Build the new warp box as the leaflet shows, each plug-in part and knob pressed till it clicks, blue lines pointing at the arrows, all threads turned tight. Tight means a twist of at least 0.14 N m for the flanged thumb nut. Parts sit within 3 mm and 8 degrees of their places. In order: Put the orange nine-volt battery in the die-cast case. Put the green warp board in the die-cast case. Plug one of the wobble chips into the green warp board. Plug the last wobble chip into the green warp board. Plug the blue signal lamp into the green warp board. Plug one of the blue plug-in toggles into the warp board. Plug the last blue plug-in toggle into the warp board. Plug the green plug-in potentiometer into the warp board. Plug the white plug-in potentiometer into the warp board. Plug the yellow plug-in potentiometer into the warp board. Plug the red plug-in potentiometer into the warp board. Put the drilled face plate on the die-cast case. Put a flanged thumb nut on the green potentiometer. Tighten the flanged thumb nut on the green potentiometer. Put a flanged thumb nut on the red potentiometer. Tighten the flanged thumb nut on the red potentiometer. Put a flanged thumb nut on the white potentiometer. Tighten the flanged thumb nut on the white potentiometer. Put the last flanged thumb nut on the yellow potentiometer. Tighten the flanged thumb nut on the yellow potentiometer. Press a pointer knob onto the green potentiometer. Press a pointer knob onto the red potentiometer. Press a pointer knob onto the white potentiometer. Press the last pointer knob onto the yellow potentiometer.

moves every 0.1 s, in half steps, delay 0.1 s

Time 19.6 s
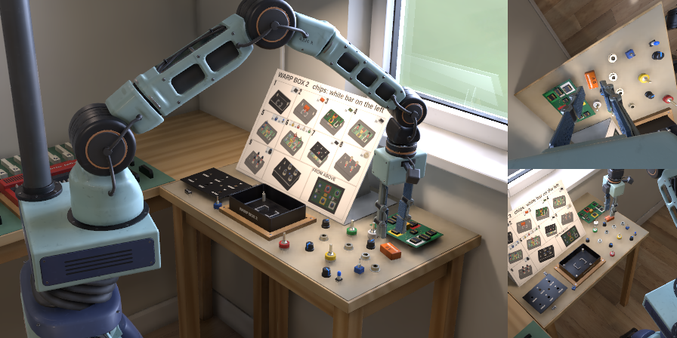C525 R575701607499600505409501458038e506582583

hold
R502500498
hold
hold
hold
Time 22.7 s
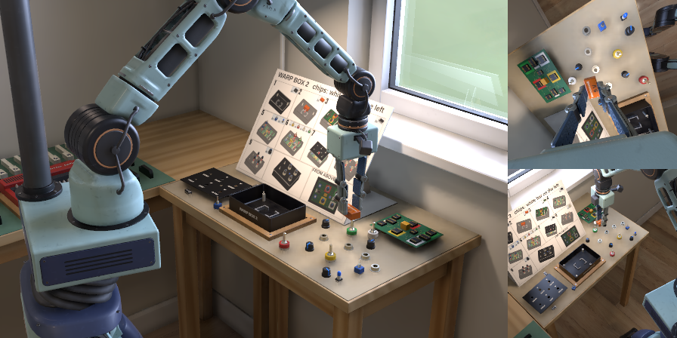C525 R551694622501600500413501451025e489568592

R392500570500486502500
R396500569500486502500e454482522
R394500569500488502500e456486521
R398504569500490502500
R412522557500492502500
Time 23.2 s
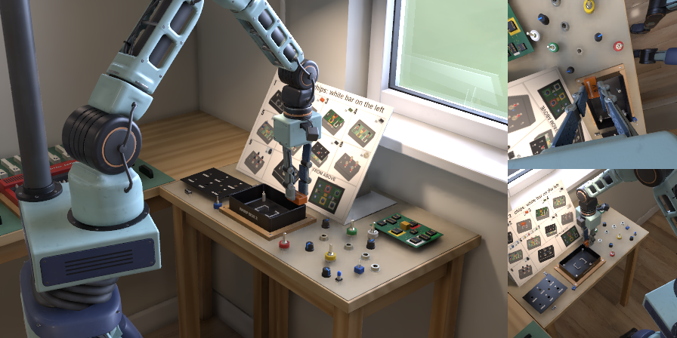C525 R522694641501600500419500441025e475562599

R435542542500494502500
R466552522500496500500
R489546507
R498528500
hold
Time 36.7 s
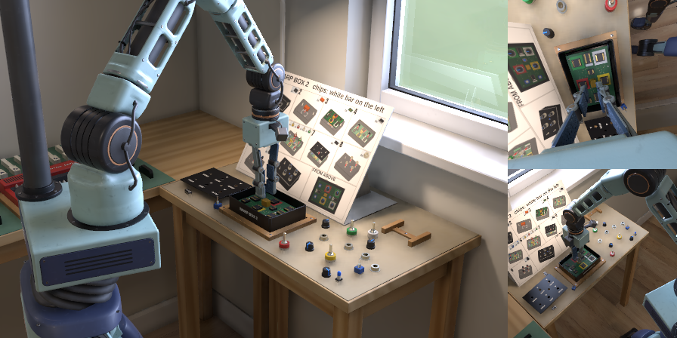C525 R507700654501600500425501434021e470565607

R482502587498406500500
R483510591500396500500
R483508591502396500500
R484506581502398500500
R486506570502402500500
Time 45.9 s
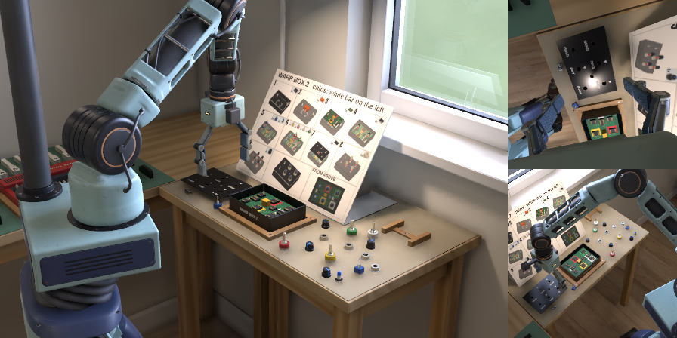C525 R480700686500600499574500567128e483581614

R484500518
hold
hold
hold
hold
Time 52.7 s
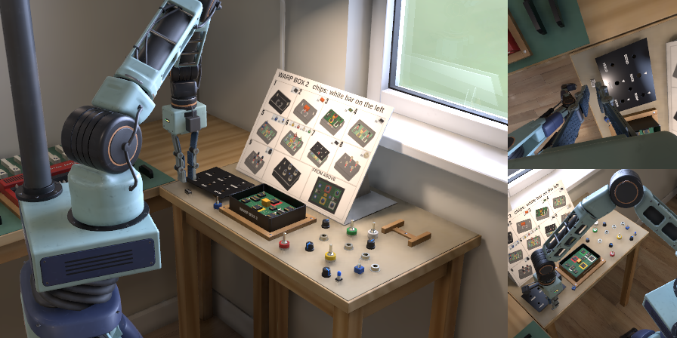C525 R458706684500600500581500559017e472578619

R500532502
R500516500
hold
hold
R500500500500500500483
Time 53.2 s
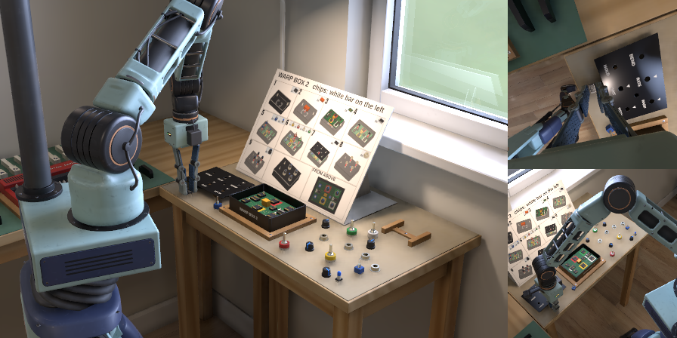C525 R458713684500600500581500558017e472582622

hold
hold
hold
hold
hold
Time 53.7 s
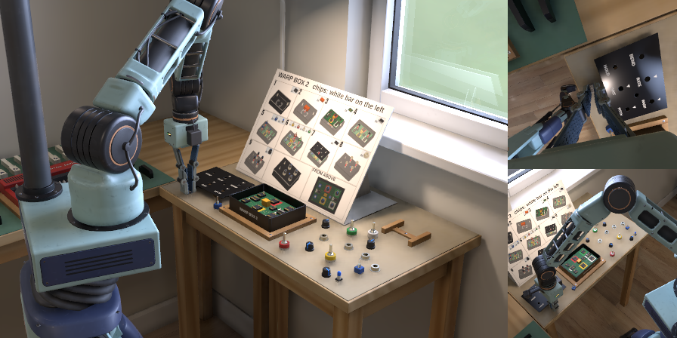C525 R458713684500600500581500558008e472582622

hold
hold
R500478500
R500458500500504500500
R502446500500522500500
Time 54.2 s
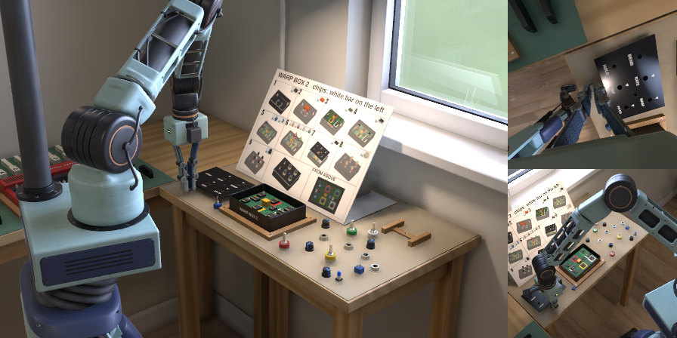C525 R458711684500600500581500558008e472581621

R504444498500544500500
R517448490500574500500
R532456482500600500500e484462472
R547474474498610502500e491470475
R561490468498612502500e492476481
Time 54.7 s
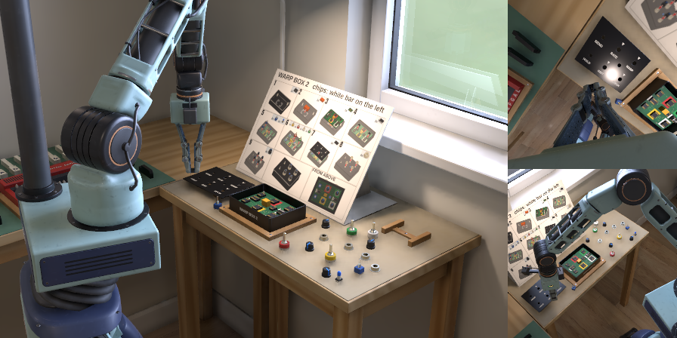C525 R461697682500600501600500508008e468571614

R563498468500610500500e490480485
R563500468500612498500e490484487
R562500466500614500500e491486489
R560500467500612502500
R563498468500614500500
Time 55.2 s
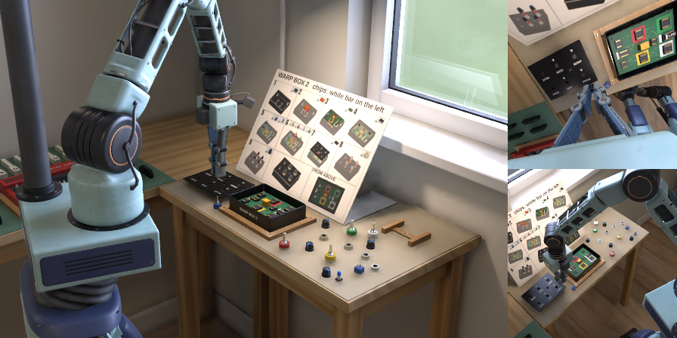C525 R478696673500600500554500416008e466565610

R560500467498612500500
R560502467498612500500
R559504469500608500500
R551514474500596500500
R540526479500578498500
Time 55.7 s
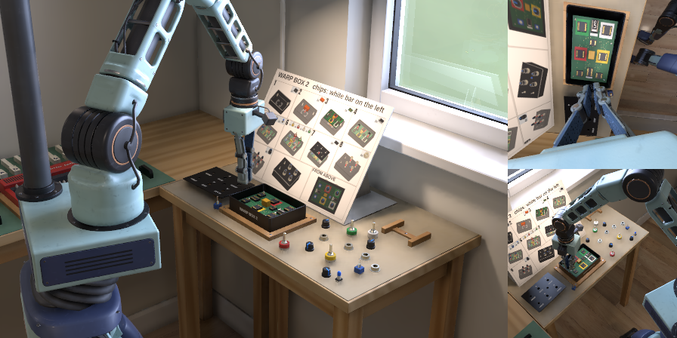C525 R496697663500600500445500417008e464564609

R523532489500546498500
R509532495500516500500
R504520498500504500500
hold
R498500500
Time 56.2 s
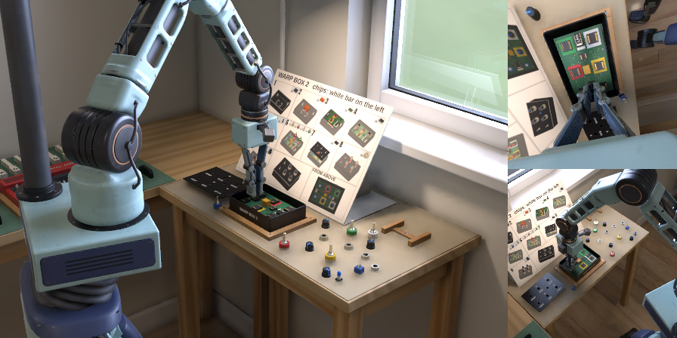C525 R501704660500600500423500437008e466568613

hold
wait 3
R502500500
R502502498
R502502498
R500502500
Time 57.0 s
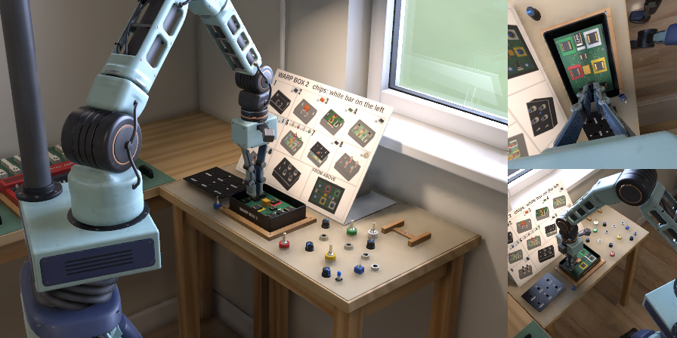C525 R501704660500600500423500436008e466568613

R500504500
R500508500
R500508500
R500506500
R500504500
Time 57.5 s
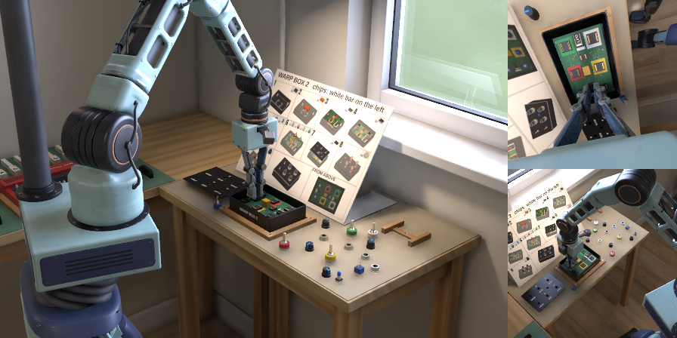C525 R501705660500600500423500436008e466569614

hold
hold
R500508500
R500516500
R500522500
R500526500
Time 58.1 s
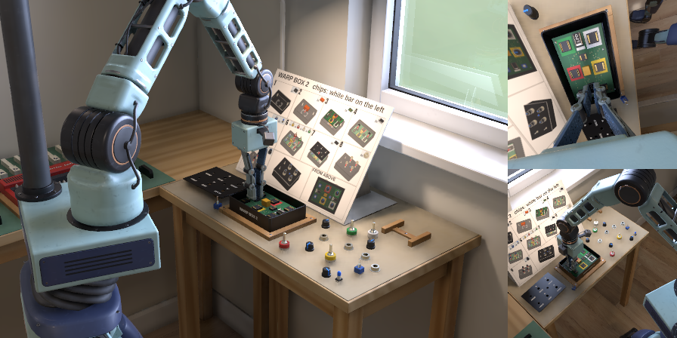C525 R501706660501600500423501436008e466569614

R500526500
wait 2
R500518500
R500512500
R500508500
R500504500500500500510
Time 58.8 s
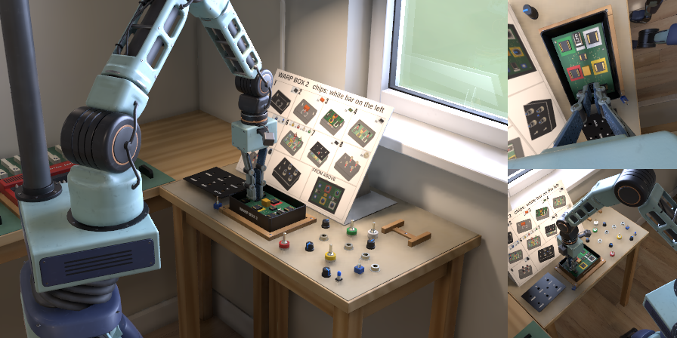C525 R501706660500600500423500436008e466569614

R500504500500500500508
R500502500
hold
hold
hold
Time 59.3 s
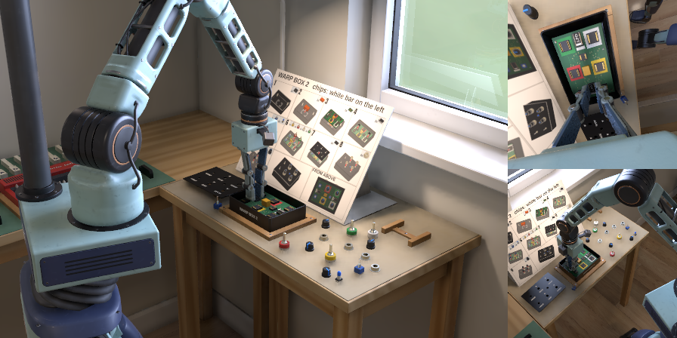C525 R501706660500600500423500436016e466569614

hold
R502482498
R505464491500500500503
R520456463
R536464433
R550480411
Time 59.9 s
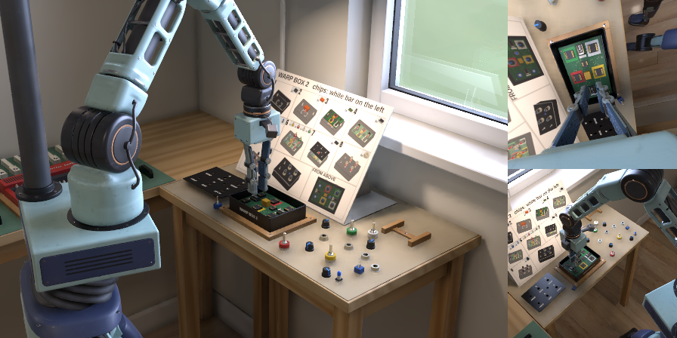C525 R504698655501600500423501436019e465565610

R556496399
R558504394e540486447
R558506396498498500500
R558504394
R558504394
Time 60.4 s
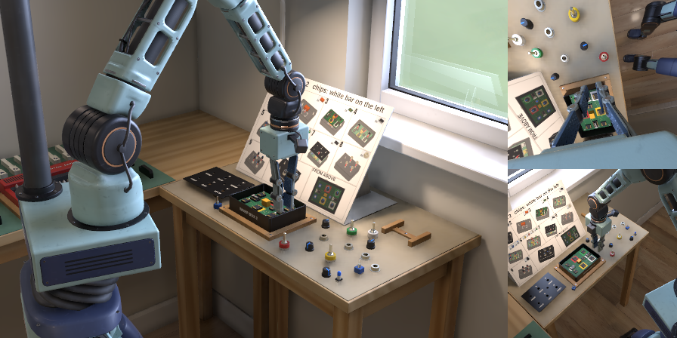C525 R519698627500600500423500436019e474559595

R556504395
R557504392
R558506394
R558506394
R554504401
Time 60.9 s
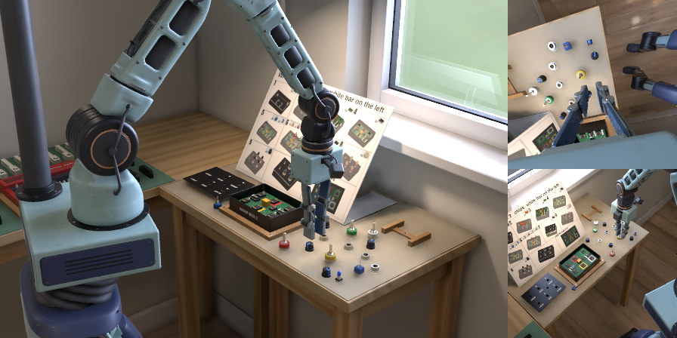C525 R533699600500600500423500436019e483559581

R549504407
R538504429500500498500
R525502455
R513500478
hold
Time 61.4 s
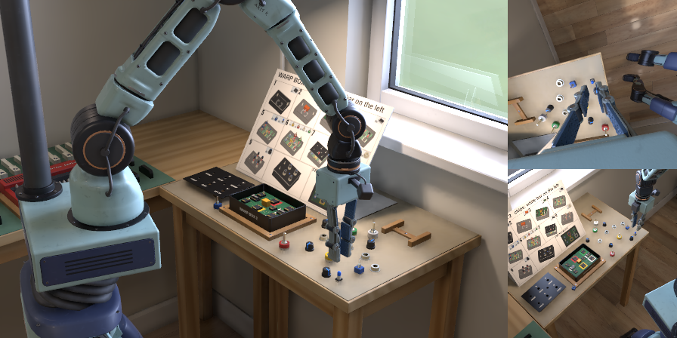C525 R545700579500600501423501436019e490561571

hold
hold
hold
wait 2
R498512502500498500500
R498526502500496500500
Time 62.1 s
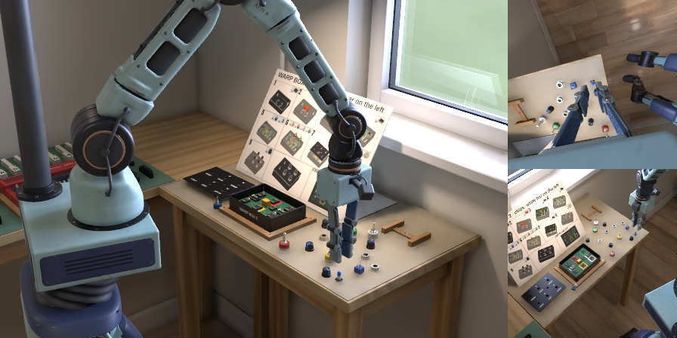C525 R545700578500600500423500436019e490561571

R498540502500496500500
R500546502500496500500
R498542500
R500532500
R500516500
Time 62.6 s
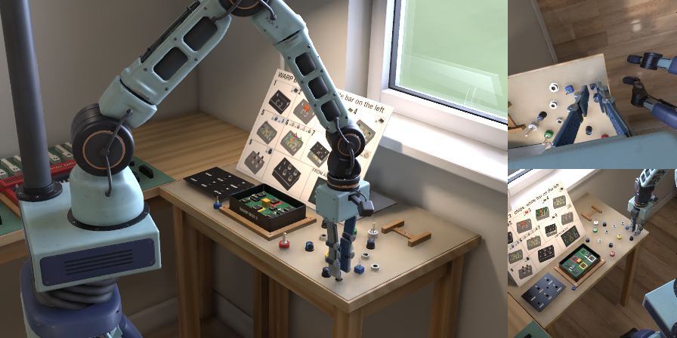C525 R544710579500600500426500433019e496566572

hold
hold
R500498500500500500481
hold
R500500500
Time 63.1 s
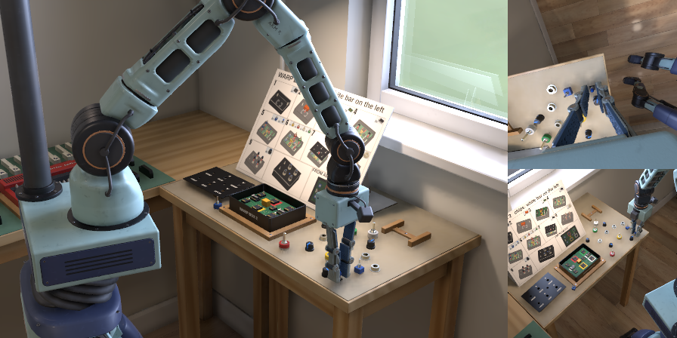C525 R544712579500600500426500433014e497568572

hold
hold
hold
hold
hold
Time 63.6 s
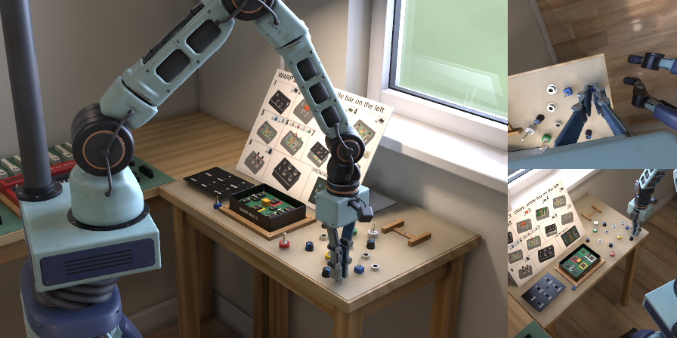C525 R544712579500600500426500433006e497568572

R500478500
R498454502
R492426515
R484416534
R466440571e448466520
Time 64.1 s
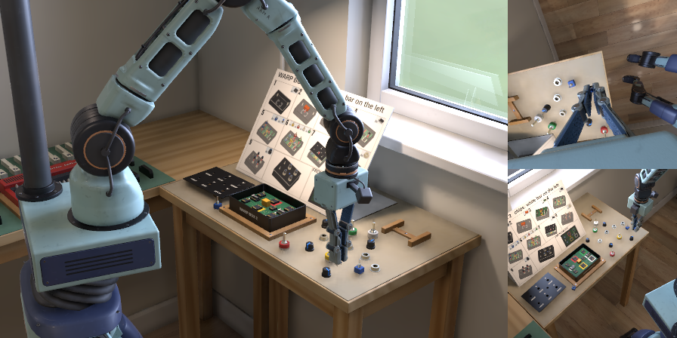C525 R543700581501600500426501433006e491562572

R450478601
R443498616498502500500
R444500622500504500500
R444500620
R442500620502502502500
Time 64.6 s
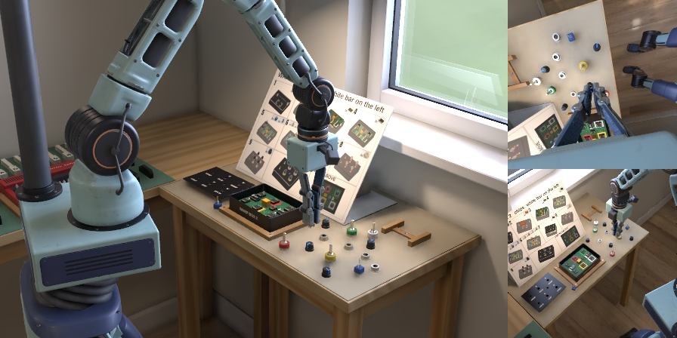C525 R530694609501600499424500435006e479557583

R444500618502502502500
R445502615
R447510609
R451518599
R469532564
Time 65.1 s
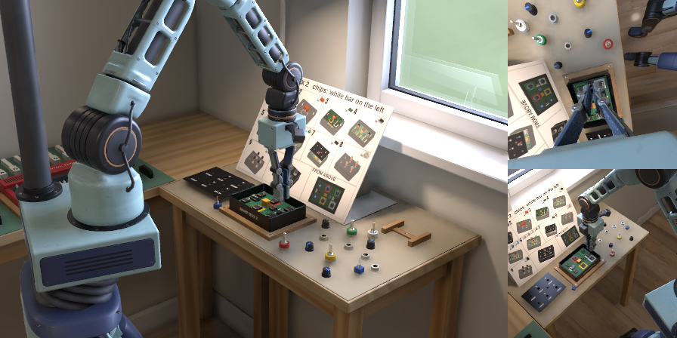C525 R516695638500600499424500435006e472560599

R487538530502502500500
R497526508
hold
R500500498
hold
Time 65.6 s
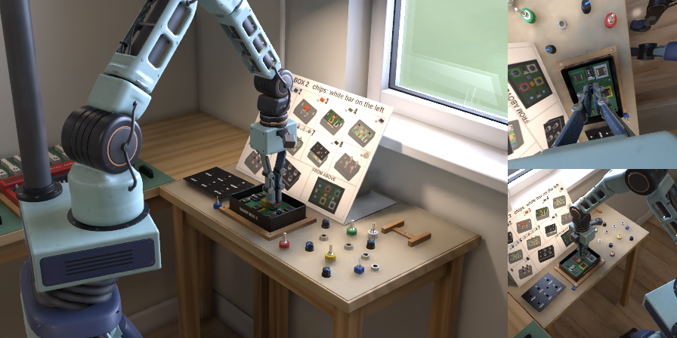C525 R512702647501600500423500436006e472565606

hold
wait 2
R500504498
R500506498500498500500
hold
R500502500
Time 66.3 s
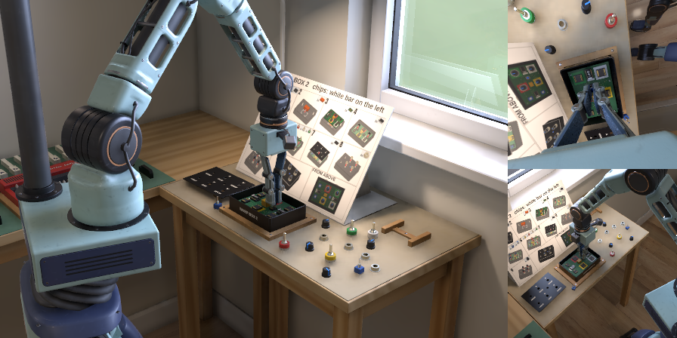C525 R512703647501600500423501436006e472565606

R500504500
R500508500
R500508500
R500506500
hold
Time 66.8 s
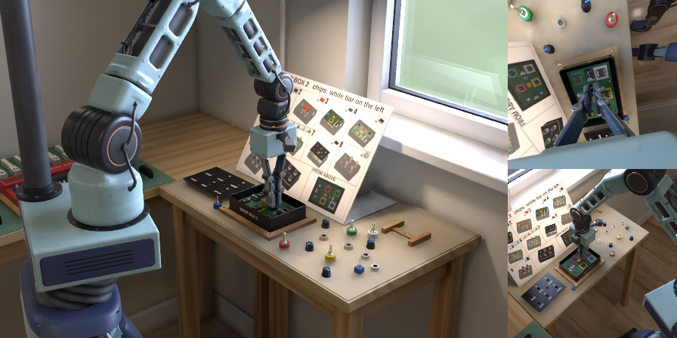C525 R512704647500600500424500435006e473566606

hold
R500508500
R500514500
R500520500
R500526500
hold
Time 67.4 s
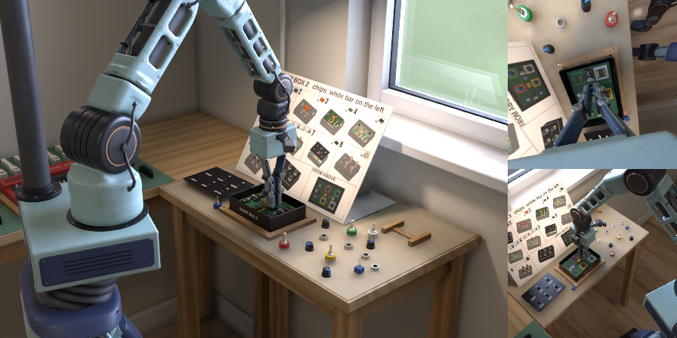C525 R512704647501600500424501435006e473566607

hold
R500518500
R500510500
R500508500
R500504500500500500510
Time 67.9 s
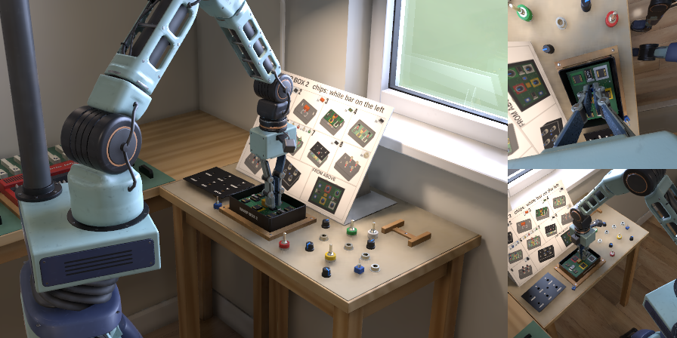C525 R512704647501600500424501435006e473566607

R500502500500500500508
hold
hold
hold
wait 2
R502480498
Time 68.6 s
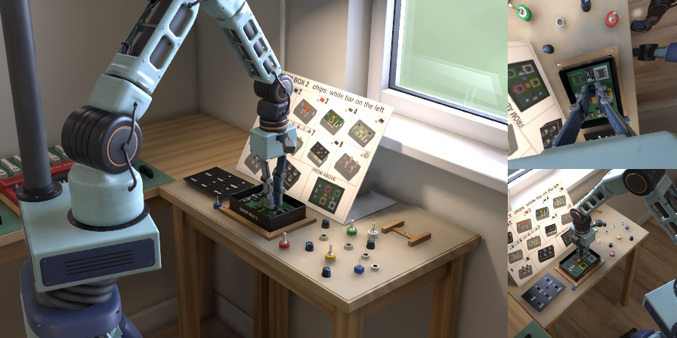C525 R512705647501600500424500435014e473566607

R505462493500500500512
R521452471500494500500
R540456445500484500500
R559472420500468500500
R568490409498450500500
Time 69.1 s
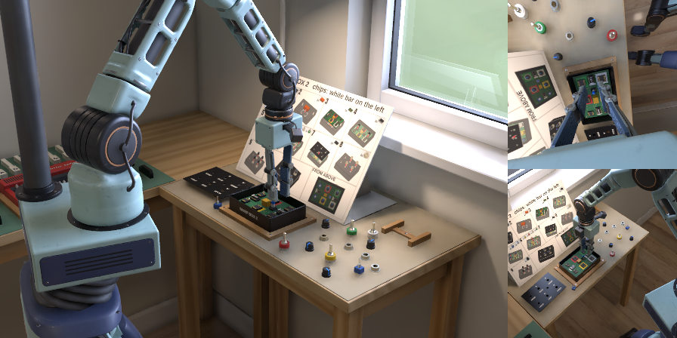C525 R516696641501600500427501431027e472561599

R571500405498432500500e552498433
R571500405498416500500
R569500405500406500500
R571500405500400498500
R571500405500402498500
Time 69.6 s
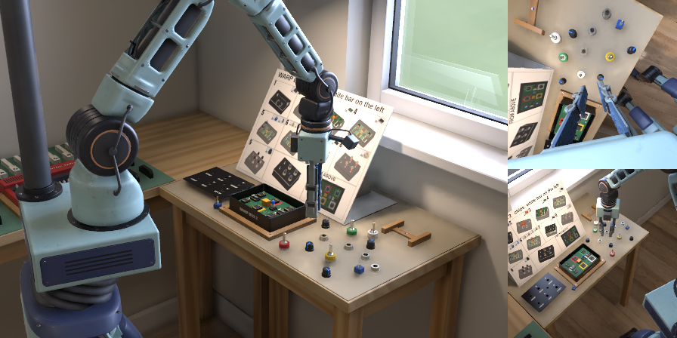C525 R535694615500600500487500401026e485560581

R571500403498406498500
R566506409498422498500
R559512420498438500500
R540524447500458500500
R519530474500474498500
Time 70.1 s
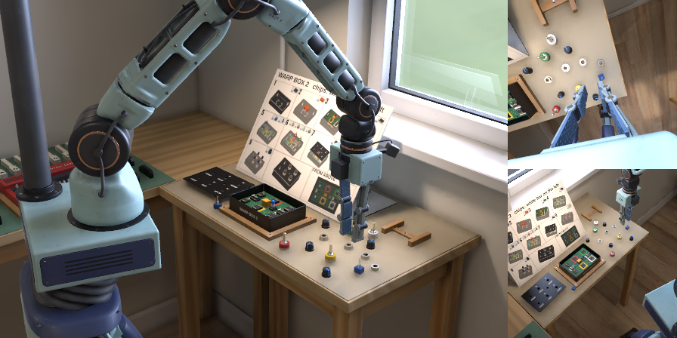C525 R553695590500600500561500421026e496565562

R505520493
R500508498
R500500498500500500500
R500500500
hold
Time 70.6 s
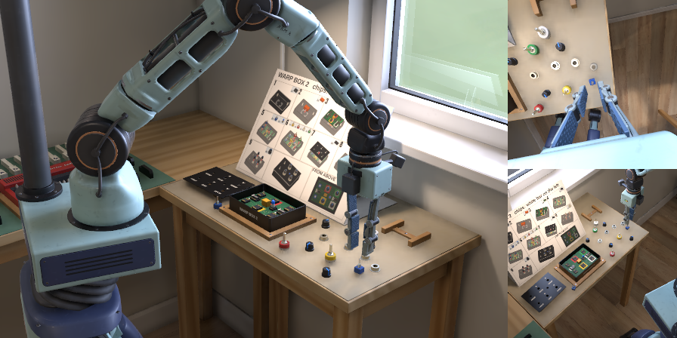C525 R556700586500600500570500428026e499568559

hold
hold
R500512500
R500526500
R500538500
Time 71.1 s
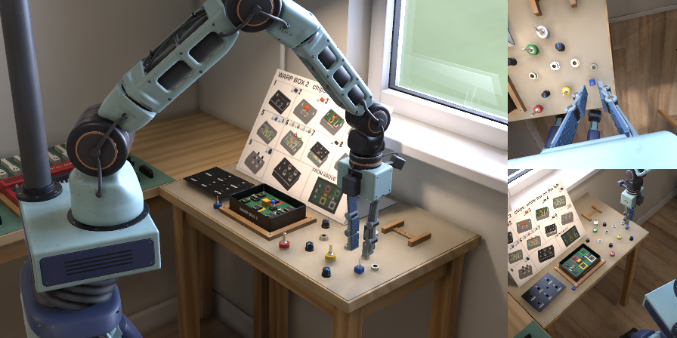C525 R556701586500600500570500428027e500568559

R500544502500498500500
R500542502
R500532500
R500516498
hold
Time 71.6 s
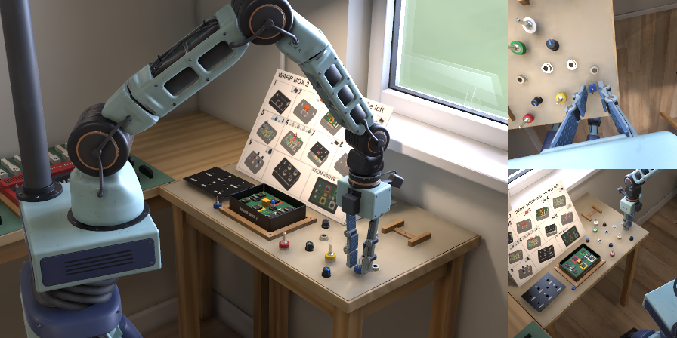C525 R556712586500600500570500429026e505574561

R500500500
R500500500500500500482
hold
hold
hold
hold
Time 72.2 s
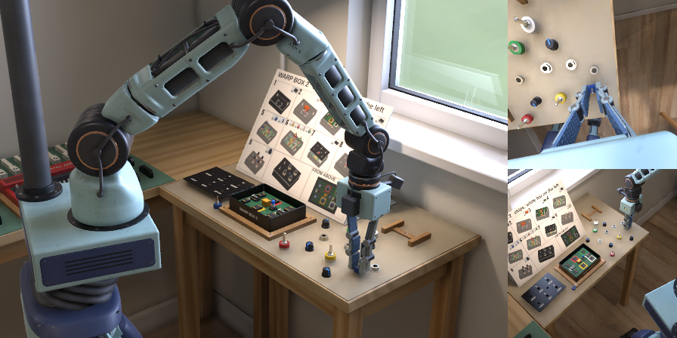C525 R556712586500600500570500429016e505574561

hold
hold
hold
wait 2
R500480500
R500456502
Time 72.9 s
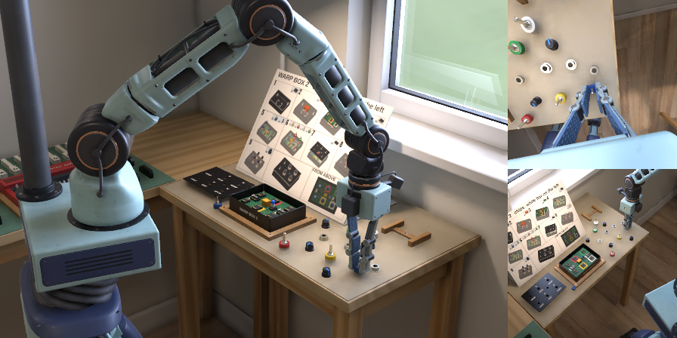C525 R556712586500600500570500429015e505574561

R497426504500492500500
R488412516500484500500
R466430548500474500500
R446462583498466500500
R434486603498454502500e482488534
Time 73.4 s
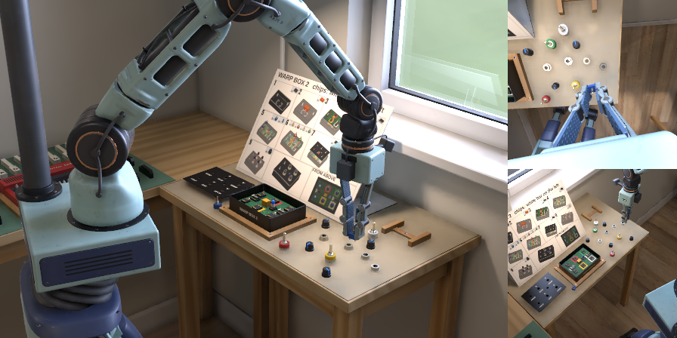C525 R553694591501600501578500437015e495564560

R432496605498444502500e492498531
R432502603500434500500
R432502605502426500500
R432502605502422502500
R430500605500422502500
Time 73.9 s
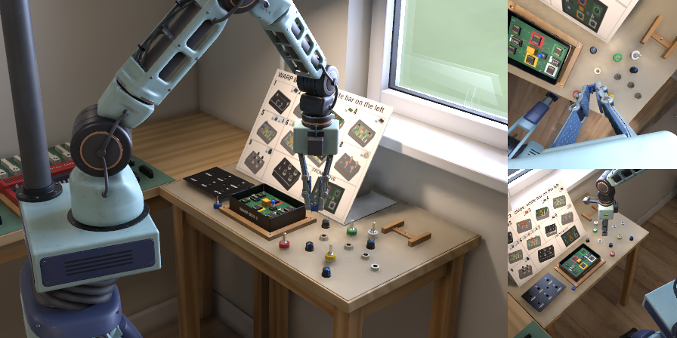C525 R532692623500600500600500497015e492563570

R432500603500430500500
R432500603502440500500
R430500605502450500500
R432504603502460500500
R439516594500470500500
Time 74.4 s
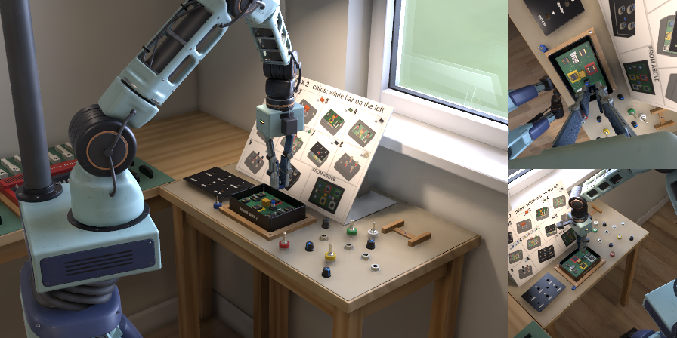C525 R513692652500600500585500553015e492567584

R453532574500480500500
R473542544
R490542515
R498526502502500500500
hold
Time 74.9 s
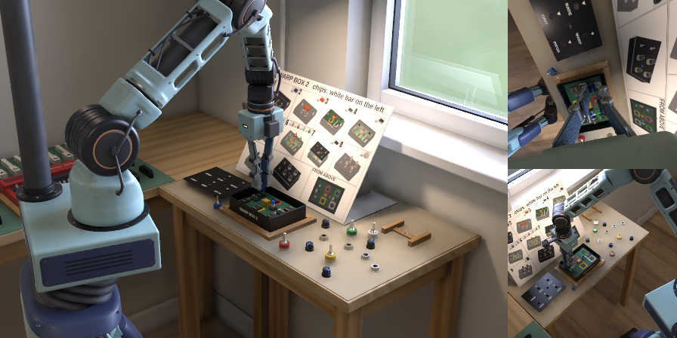C525 R505702665500600499577500563015e492576598

hold
hold
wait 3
R502504500
R502506500
R502506502
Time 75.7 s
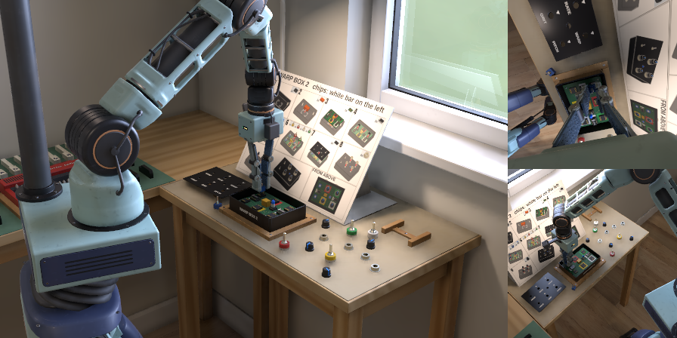C525 R505702665501600500577500564015e493576598

hold
R500504500
R500506500
R500508500
R500508500
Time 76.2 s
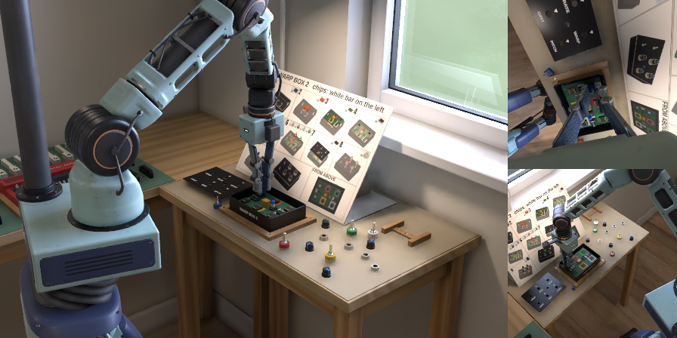C525 R505703665500600500577500564015e493577599

hold
hold
hold
R500510500
R500518500
R500524500
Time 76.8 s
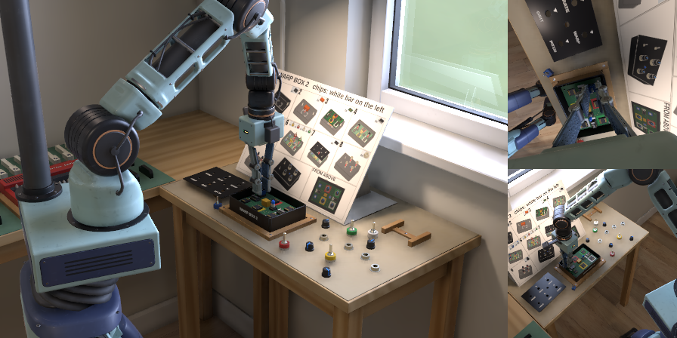C525 R505704665500600500577500564015e493578599

R502528500
R502528500
hold
hold
R502520500
R502512500
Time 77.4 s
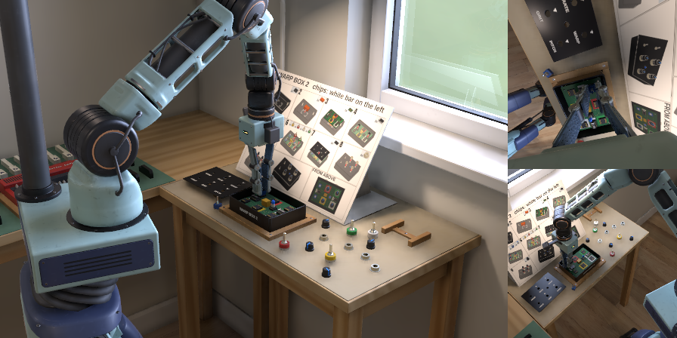C525 R505704665501600500577499564015e493578599

R500508500
R500506500500500500510
R502504500500500500507
R502502500
hold
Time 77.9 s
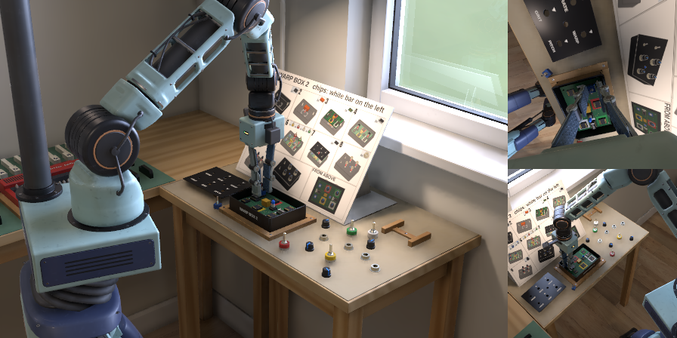C525 R505705665500600500577499563022e493578599

hold
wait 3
R498482500
R494462499500498500503e498482482
R477442497500496500500
R457436491500494500500
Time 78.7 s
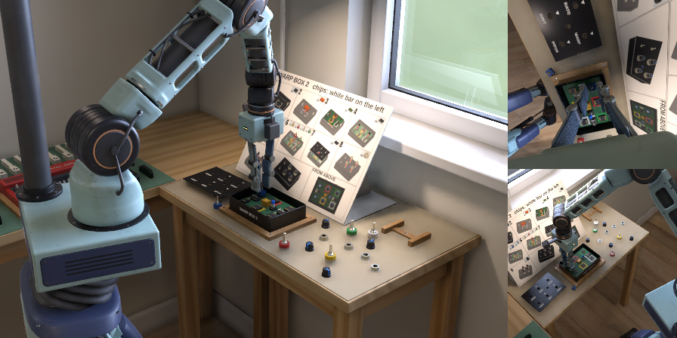C525 R505700665501600500577499564022e493576597

R422456487500482500500
R399488480498468500500
R401516482498458500500
R418532486498456500500
R451540492500466502500
